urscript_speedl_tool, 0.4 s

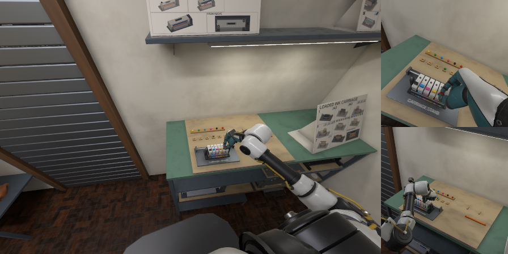R 191 558 431, -28 96 -8, -11 5 99, 0, tips 15 38 124, 16 54 126, 7 44 67, -10 41 59, -21 41 53. Base. Camera 665, 0 69 72, 100 0 0

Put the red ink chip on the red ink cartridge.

speedl(in_tool([-0.004, 0.012, 0.003, -0.01, -0.04, 0.00]), a=5)
rq_move(255)
set_thumb([0.000, 0.000, 0.000])
set_index([0.000, 0.000, 0.000])
set_middle([0.000, 0.000, 0.000])
set_ring([0.000, 0.000, 0.000])
set_little([0.000, 0.000, 0.000])
set_base([0.000, 0.000, 0.000])
